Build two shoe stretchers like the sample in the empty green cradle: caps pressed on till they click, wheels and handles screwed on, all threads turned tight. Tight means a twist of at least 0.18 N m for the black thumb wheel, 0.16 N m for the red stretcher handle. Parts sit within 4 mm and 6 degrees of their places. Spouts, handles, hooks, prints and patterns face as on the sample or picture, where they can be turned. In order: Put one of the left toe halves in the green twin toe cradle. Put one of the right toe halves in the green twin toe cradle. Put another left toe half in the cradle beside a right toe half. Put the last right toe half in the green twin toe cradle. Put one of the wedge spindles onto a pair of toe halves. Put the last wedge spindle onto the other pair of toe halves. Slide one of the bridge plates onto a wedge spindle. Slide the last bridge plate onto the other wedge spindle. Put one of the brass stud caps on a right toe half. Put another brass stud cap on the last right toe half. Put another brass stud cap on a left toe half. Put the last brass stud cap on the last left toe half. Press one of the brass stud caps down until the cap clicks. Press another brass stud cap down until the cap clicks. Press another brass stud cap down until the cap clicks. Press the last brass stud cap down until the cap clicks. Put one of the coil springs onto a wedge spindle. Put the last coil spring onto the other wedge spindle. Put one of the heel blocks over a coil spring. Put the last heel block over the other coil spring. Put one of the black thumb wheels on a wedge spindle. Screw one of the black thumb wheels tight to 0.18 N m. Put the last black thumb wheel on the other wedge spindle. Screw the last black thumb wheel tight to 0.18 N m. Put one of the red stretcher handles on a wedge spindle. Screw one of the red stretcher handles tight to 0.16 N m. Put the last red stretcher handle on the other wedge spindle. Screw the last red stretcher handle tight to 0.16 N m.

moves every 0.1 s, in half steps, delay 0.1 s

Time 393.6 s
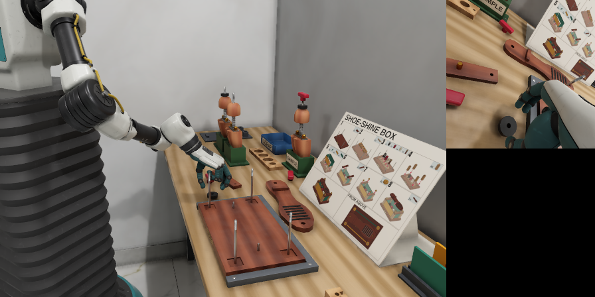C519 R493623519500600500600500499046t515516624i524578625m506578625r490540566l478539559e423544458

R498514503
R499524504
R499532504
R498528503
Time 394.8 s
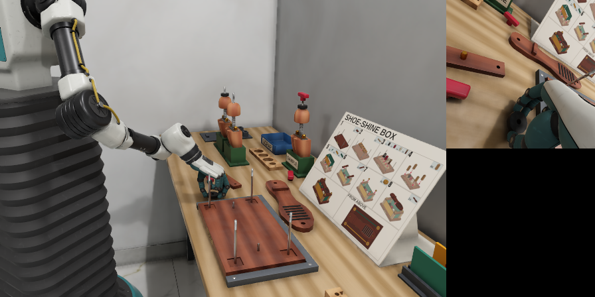C519 R492631519500600500600500499030t515524624i524569626m506569626r490540566l478539559e419551463

R499498502t501514496i499495498m500495497r500500497l501500497
Rt501519495i499490498m499490497
Rr500500497l501500497
Rt501517496i499490498r500500497l501500498
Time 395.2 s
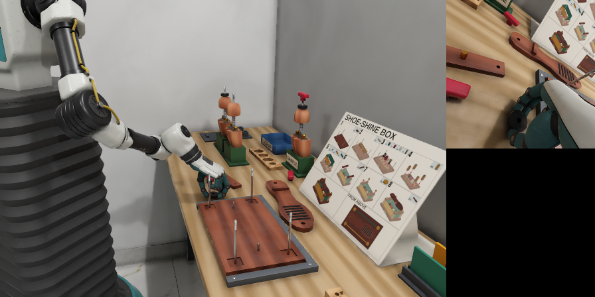C519 R492631519500600500600500499027t515527624i524569625m506569624r490540563l479539556e419551463

R499492502i499490498m500491498l500500498
R499484502t502519495i499489498r500500497l500500498
R500472503m500491497l500500498
R500458503r500501497l500501498
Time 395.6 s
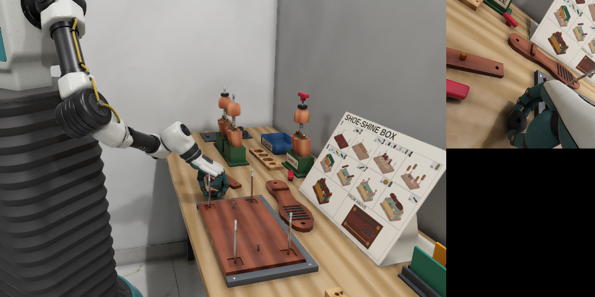C519 R492628519500600500600500499027t515527624i524569625m506569625r490540559l479539554e420549461

R500456503
R500464503
R499478502r499501499l500501499
hold
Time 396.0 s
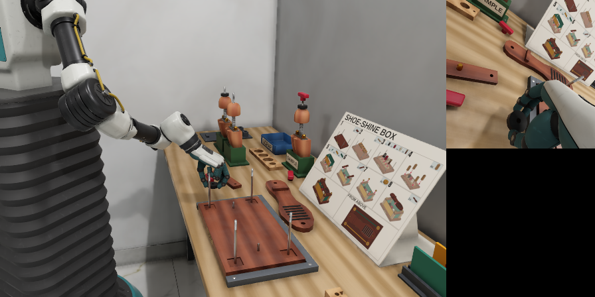C519 R493621519500600500600500499027t515527624i524569625m506568625r490541557l479540552e425543457

hold
Rr500501499l500501499
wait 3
R501498506
hold
hold
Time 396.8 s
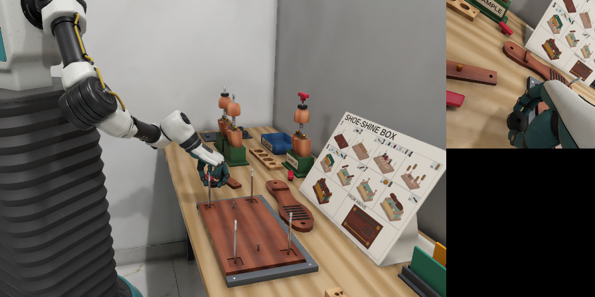C519 R493621519500600500600500499027t515527624i524569625m506568625r490542556l478542551e425543457

hold
R502492510499494502500
R508484519498486503500
R517472537496474505500
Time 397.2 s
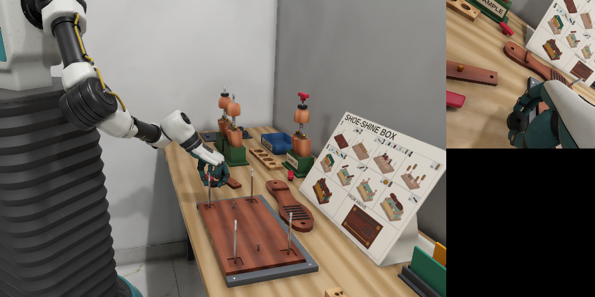C519 R493621520499600500600501502027t515527624i524569625m506568625r490542556l478542551e426542457

R524462553495462506500
R529450572495450506500
R531446583495442509500
R530444591497438507500
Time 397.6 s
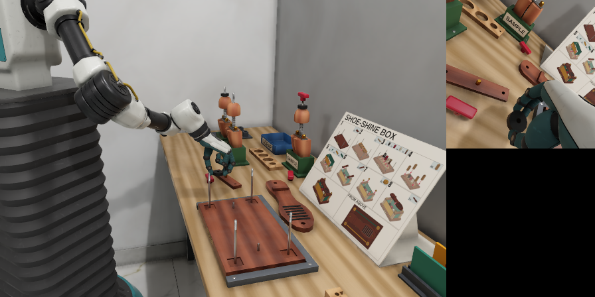C519 R498612532496600495595506532027t515527624i524569625m506568625r490542556l478542551e438538462

R525444594499438504500
R519442595503440502500
R515440594504440501500
R512436587506440502500
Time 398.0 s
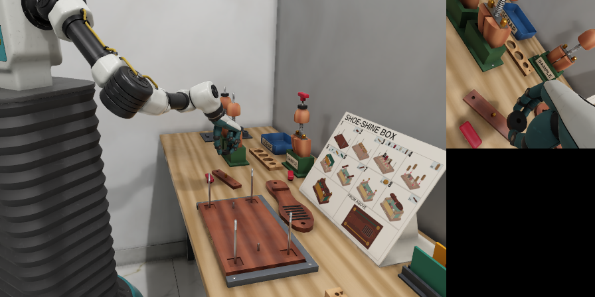C519 R503601552495600493571509570027t515527624i524569625m506568625r490542556l478542551e446540472

R512428581507438503500
R515422574509438505500
R517418568511440506500r500501499
R517414565509440507500
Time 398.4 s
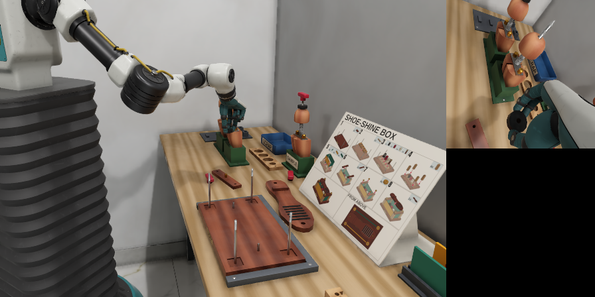C519 R507586568494600496533506594027t515527624i524569625m506568625r490542556l478542551e455538486

R518414561509440507500i498489496
R518416561509440507500
R517422559508444506500
R513430564507446503500
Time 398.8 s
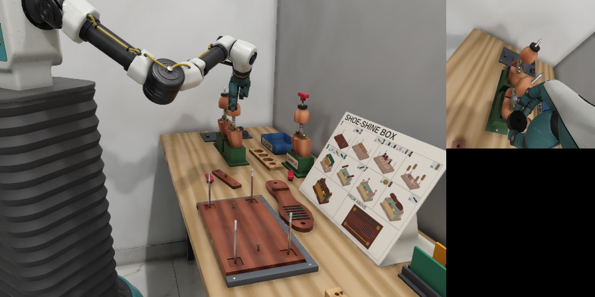C519 R511569581489599499490500599027t515526624i523568625m506568625r490543556l478542551e462536512

R507442567506446499500
R502452571504448495500
R497466572503456490500
R493480566502464488500
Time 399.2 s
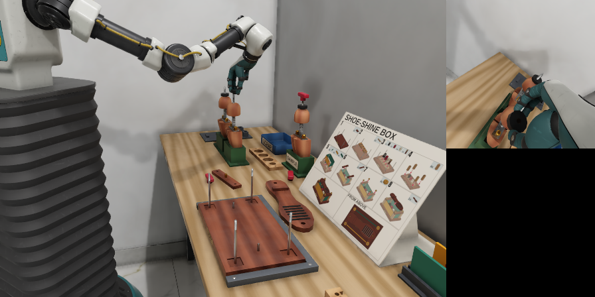C519 R513558596490599499453496588027t515526624i523568625m506568625r490543556l478542551e464523541

R493490548500474490500i498489498m501492498
R490492528501484493500
R494496508
hold
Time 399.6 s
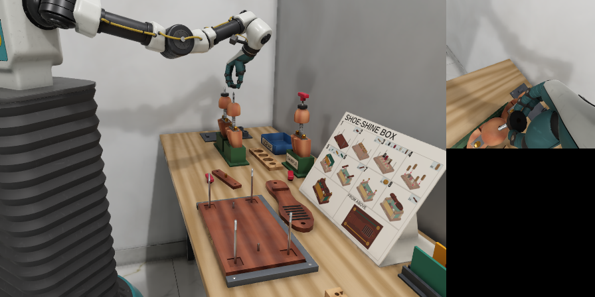C519 R512557606496600498439499579027t515527624i523569625m507569625r490543556l478542551e462513552

hold
R496496499
hold
hold
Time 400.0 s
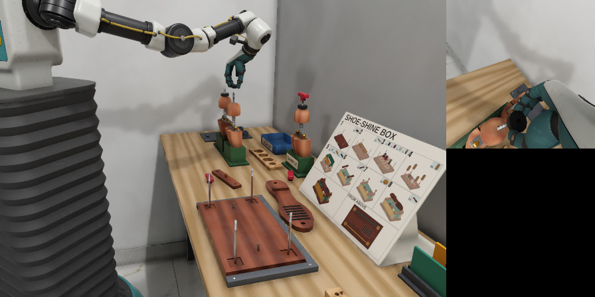C519 R512557606496600498439499579027t515527624i523569625m507569625r490543556l478542551e462513552

hold
R495498496
R492502494502500497500
R489508491504500495500
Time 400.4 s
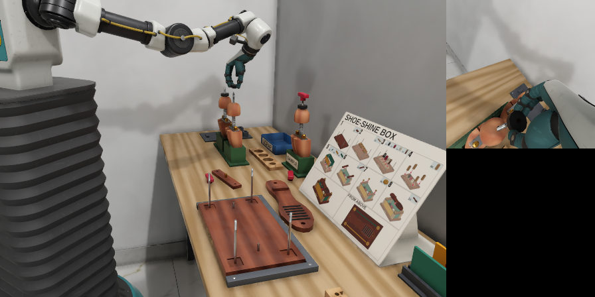C519 R512557606497600499439499579027t515527624i523569625m507569625r490543556l478542551e462515551

R489514491
R492518494501500498500
R495522496
R497526498
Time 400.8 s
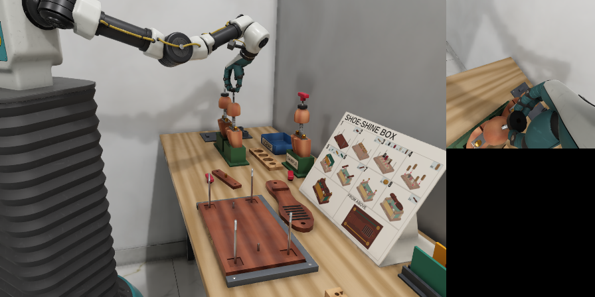C519 R512562604499600500439499579027t515527624i523569625m507569625r490543556l478542551e461521548

R497530500
R497536500
R497528500
R496516499
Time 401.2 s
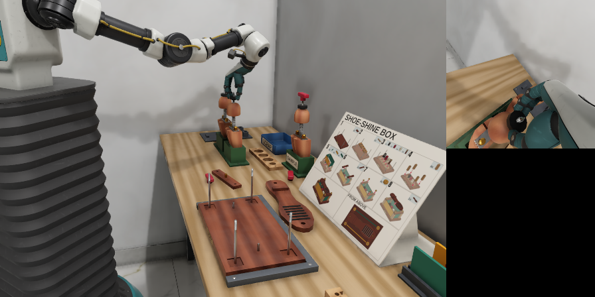C519 R512570605498600500439499579027t515527624i523569625m507569625r490543556l478542551e461520550

hold
hold
R495500496500518497500
R495500496500536497500
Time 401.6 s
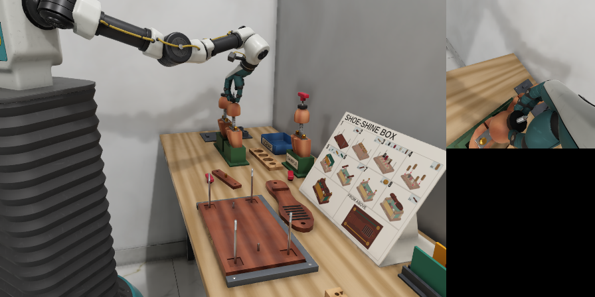C519 R512570605499600500443499582027t515527624i523569625m507569625r490543556l478542551e460523548

R493498497498544499500
R494498498500544500500
R494498498500546500500t503518495i499490497m499492497
R494498498498564499500
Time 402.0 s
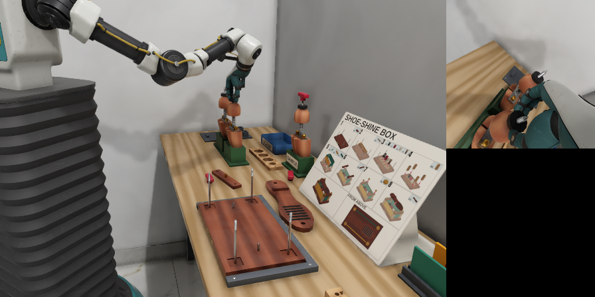C519 R511570604500600500472500596027t515526624i523569625m507569625r490543556l478542551e457536537

R496498499498586499500
R496498499500598500500
R496498499500604500500
R496498499500608500500
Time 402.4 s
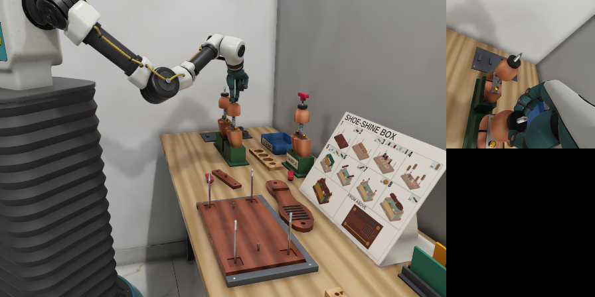C519 R511570604500600500538500593027t515526624i523569625m506568625r490543556l478542551e449548530

R497498500501612498500
R497498500498614499500
R497498500498614499500
R496498502498614499500
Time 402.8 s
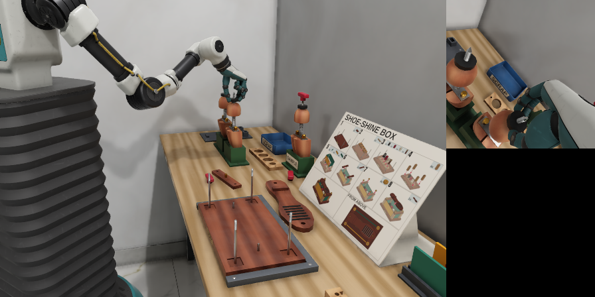C519 R511570604500600500589500545027t515526624i523569625m506568625r490543556l478542551e439553539

R496498499498614499500
R496498499500612500500
R496498499500612500500
R496498499497600500500
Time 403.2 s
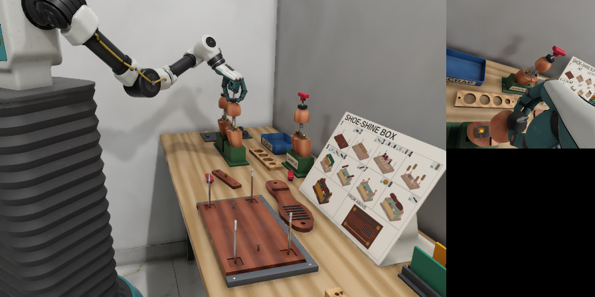C519 R511570604500600501589500455027t515526624i523569625m506568625r490543556l478542551e434543560

R496498499497580500500
R497498500500566500500
R497498500500560500500t501516496i499491498m500494498
R497496498500540500500t500507498i500496499m500497499
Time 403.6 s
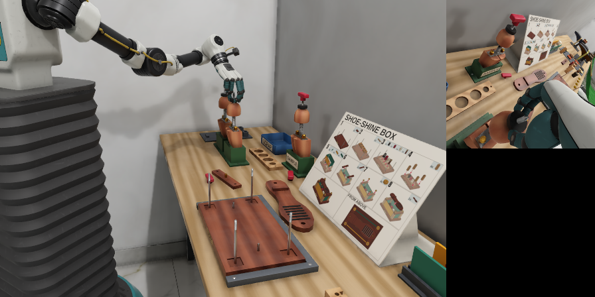C519 R511570605501600500554500416027t515526624i523569625m506568625r490543556l478542551e438527571

R495496496t500499500i500501500m500501500
Rt501498500i500503500m500502500
Rt501496500i500505500m500504500
Rt500494500i500506500m500505500r500499502l500499501
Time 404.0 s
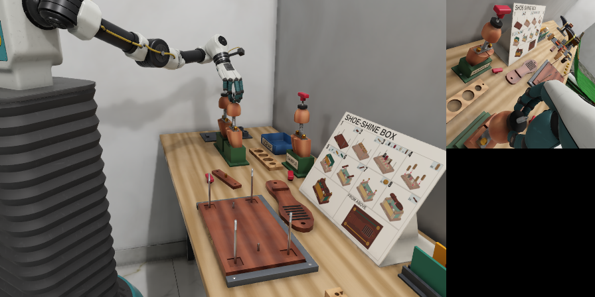C519 R511570604500600500548500412033t515524624i524572625m506571625r490543556l478542551e439524572

Ri500503500r500498506l501498505
R497494500t500497500r500499504l500499504
Rr500497504l501498504
R497496500500490500500r500498504l501498503
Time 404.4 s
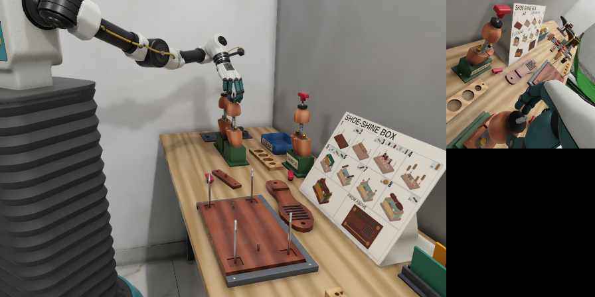C519 R511570605501600500548500413041t515519624i524575625m506575625r490541561l478540555e439524572

R498496499499466502500l501499503
R498496499499444502500
R498494499500436500500r500500502l500500501
R497494500501424498500l500500502
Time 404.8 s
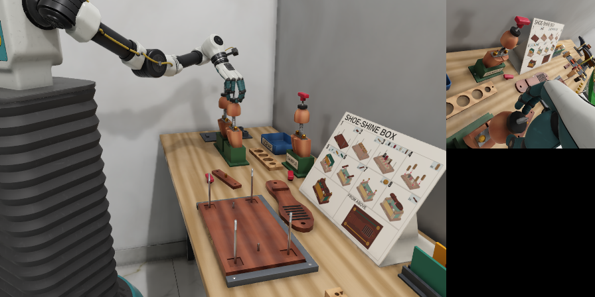C519 R512570605499600500571500430041t515519624i524575625m506575625r490539564l479539558e437532568

R497496500501406498500r500501501
R497498498500394500500r500501501
R497496498500390500500
R498494499500390500500
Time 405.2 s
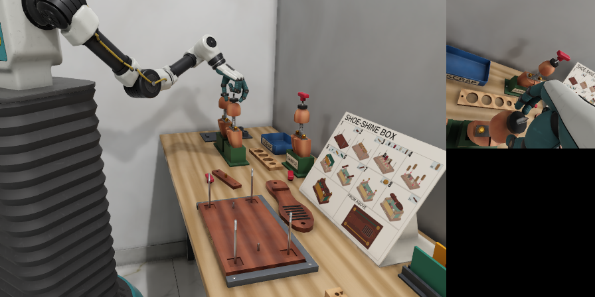C519 R511570605499600499600501502041t515519624i524575625m506575625r490540566l479539560e434550551

R497494500500390500500
R497496500502392501500
R497496500502392501500
R497494500502392501500
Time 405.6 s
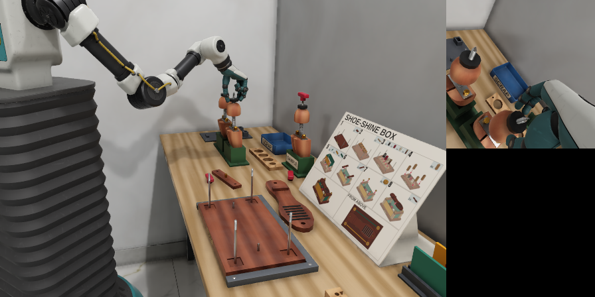C519 R512570605500600499567501574041t515519624i524575625m506575625r490540566l479539560e443551535

R497494500502394501500
R498494499503398502500
R498494499503402502500
R498494499502408501500
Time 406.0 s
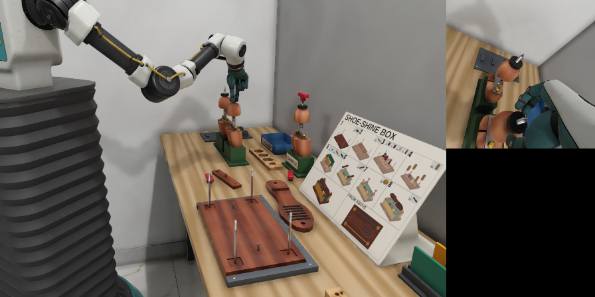C519 R512570605500600499498501600041t515519624i524575625m506575625r490540566l479539560e454541533

R497494500502424501500
R497494500502438501500
R496496499500444500500
R496496499500448500500t500510500i500490500m500490500
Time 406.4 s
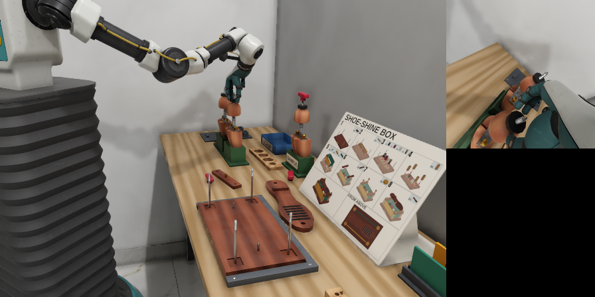C519 R512570605500600500450500587041t515519624i524575625m506575625r490540566l479539560e459528545

R496494499500460500500t500504500i500499500m500499500
R494494498500476500500i500498500m500498500
R495496496498494499500m500498500
R495496496500510497500t500507499i500494500m500494499r500500499l500501499
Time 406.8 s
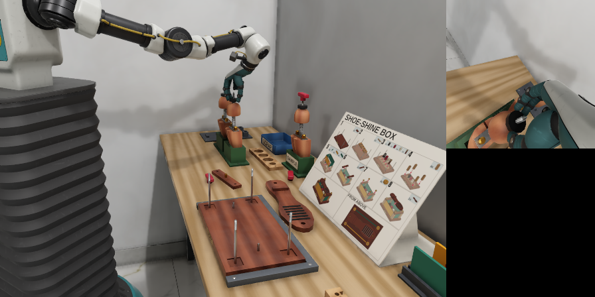C519 R512570605499600500434500575033t515523624i524571625m506570625r490540566l479539560e461516552

R495496496498528499500t501515497i499491499m500492498r500500497l501500497
R495496496500538500500t500499500i500498500m500496500r500500501l501500500
R494496498500542500500t501505499i499497499m500498499r500500501
R494496498500542500500t502513497i499494498m500495498r500501498l500501499
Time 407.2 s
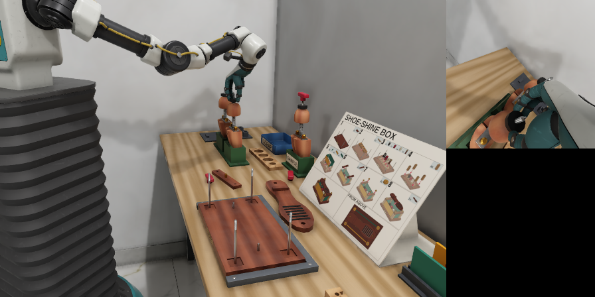C519 R512570605500600499451501587029t514524624i524569625m506566625r490540565l479539559e459526546

R496496499500546500500t503521495i499492498m500493497r500500497l500500497
R496496499500564500500t504519495r500500497
R496496499500586500500t504519495i499490498m500491498r500500497l501500498
R496496499501598498500m500491497l501501498
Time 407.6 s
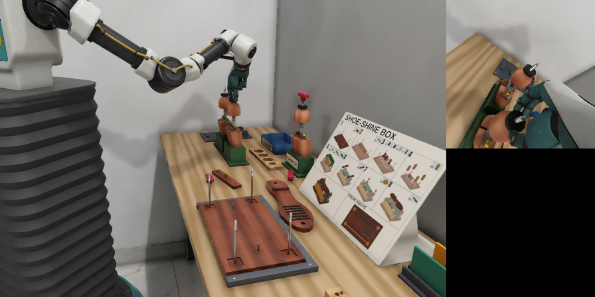C519 R512570605500600499500501600026t514527624i524569625m506566625r490540562l479539556e454541533

R494496501501602498500r500500497l501501498
R496498502500604500500r500500497l500500498
R496498502500608500500
R497498500497614500500r499501498l500500498
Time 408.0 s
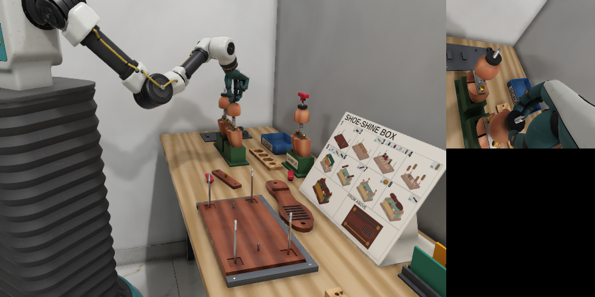C519 R512570605500600501570500572026t515526624i524568625m506566625r491540559l479540553e443552535

R497498500497614500500
R497498500497614500500
R497496500497614500500r500501499l500501499
R497496500496612499500
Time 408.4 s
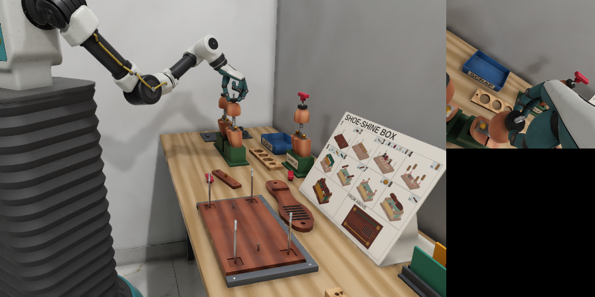C519 R512570605499600501600501496026t515526624i524568625m507566625r490541557l479540552e434550552

R496498502496608499500
R494496501497598500500t504519494r500501499l500501499
R496496499497578500500
R497496500497564500500
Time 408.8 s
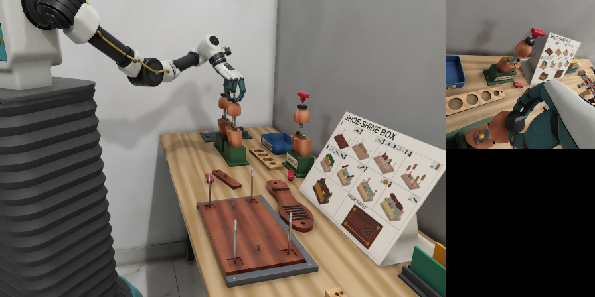C519 R512570605500600500574500432026t515526624i524568625m507566625r490542556l478542551e436535566

R497496500499558502500
R496496499500548500500t502512497i499494498m500495498
Rt500502500i500499500m500499500
R497496498500504500500t500498500i500502500m500502500
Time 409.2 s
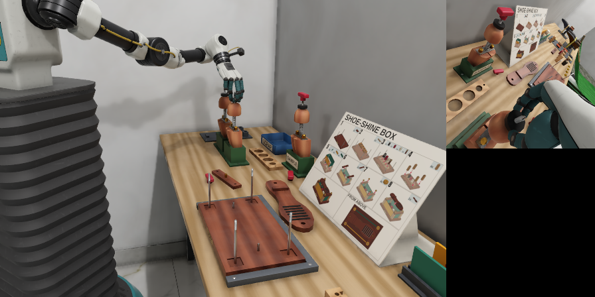C519 R512570605500600499549499413026t515526624i524569625m507566625r490542556l478542551e439523572

Rt500496500i500504500m500504500
Rt500494500i500506500m500508500r500499502l500499501
R496496499t500494500r500497503
Rt500497500r500498506l501498505
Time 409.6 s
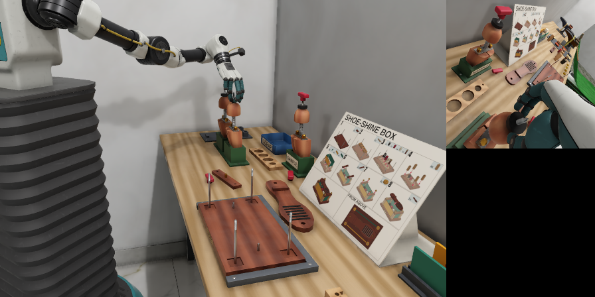C519 R512570605500600499549500413039t515520624i524574625m507573625r490541558l478541551e440522572

Rl501499504
Rr500500503
Rr500500502l501499503
R495494496i499500500r500500502
R494494495r500500502l500499503
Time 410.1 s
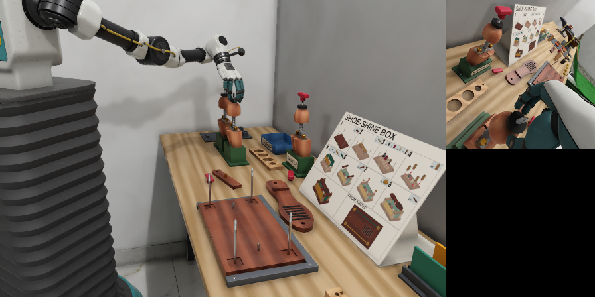C519 R512570605500600499549500413041t515519624i524575625m507575625r490540563l479539557e439523572

Rr500500502
Rr500500502
Rl500501501
hold
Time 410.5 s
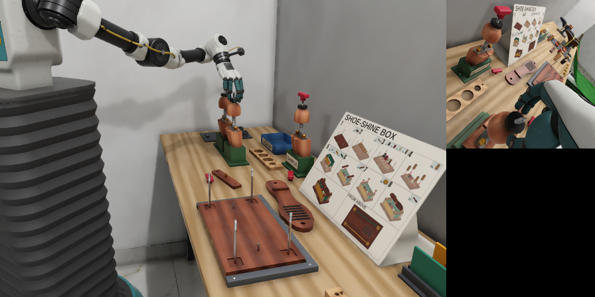C519 R511570604500600499549500413041t515519624i523575625m507575625r490540566l479539559e439524572

R497496500500486500500
R497496500500460500500
R496500499501440498500
R498498499503432500500
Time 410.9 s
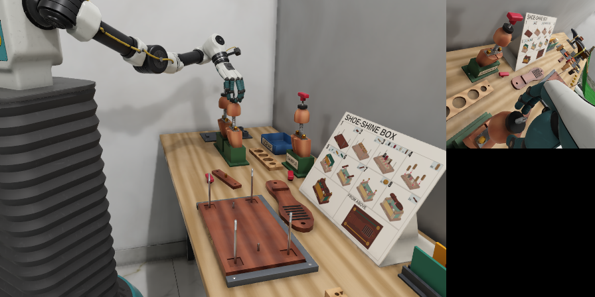C519 R511570605500600500569500428041t515519624i523575625m507575625r490540566l479539560e436534567

R498498499502418501500
R498496499500404500500
R497498498501394498500
R498496499501392498500
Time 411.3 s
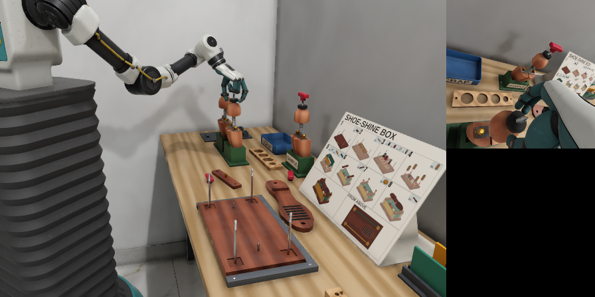C519 R511570605499600500599501488041t515519624i523575625m507575625r490540566l479539560e433549553

R497496500501390498500
R497494500501390498500
R497494500500390500500
R497494500500390500500
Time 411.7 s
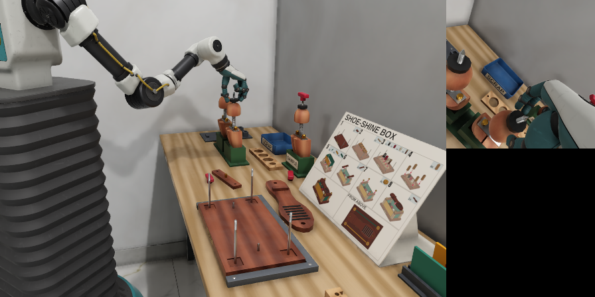C519 R512570604500600499577500563041t515519624i523575625m507575625r490540566l479539560e441552537

R497496500502392501500
R497496500502396501500
R498494499502398501500
R498494499502400501500
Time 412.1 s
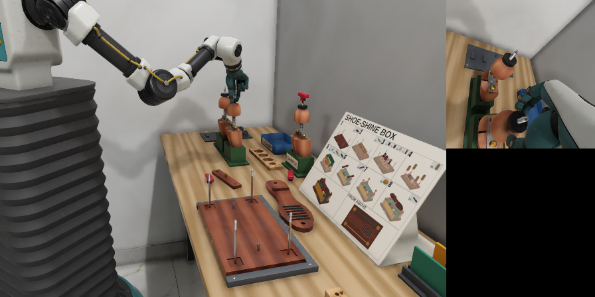C519 R511571605501600499511501599041t515519624i523575625m507575625r490540566l479539560e452544531

R497492500502410501500
R497494500502428501500
R497494500502440501500
R497494498500444500500t500503500i500496500m500497500
